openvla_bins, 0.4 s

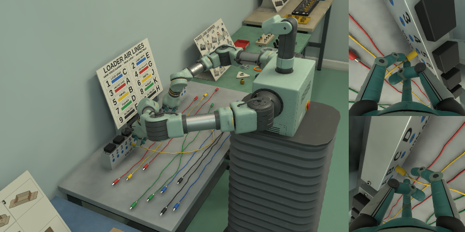R -43 -5 2067, -27 70 66, 83 51 -20, 28, tips 0 28 102, 17 9 146, -17 9 147. L -176 133 1864, -27 70 66, -83 -51 21, 19, tips 0 -28 103, 11 -6 146, -11 -6 146. Base. Camera 1160, -5 -84 -54

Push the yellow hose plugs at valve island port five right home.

128 128 128 128 128 128 50 128 128 128 128 128 128 128 128 128 128 128 128 127 129 127 27 128 128 128 121 130 124 134 129 125 128 128 128
